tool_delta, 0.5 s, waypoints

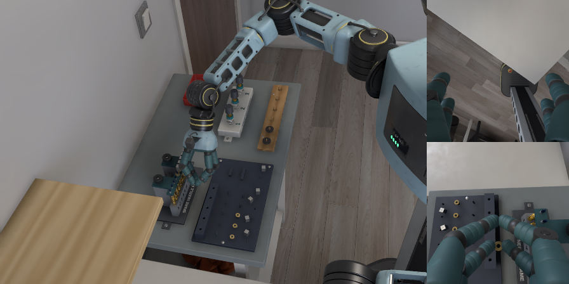R -147 951 760, -16 82 -55, -96 0 28, 0, tips 19 -5 131, 19 8 130, -19 12 131, -19 -11 131. L 103 787 253, 0 100 0, -35 0 94, 112, tips 19 66 131, 19 -66 131, -19 -66 131, -19 66 131. Base. Camera 1072, -8 73 68, 99 11 0

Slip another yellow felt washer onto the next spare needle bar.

R511569490502500497500t500502499i500496499m500493498r500507498 L500500500500500500500 B500500500
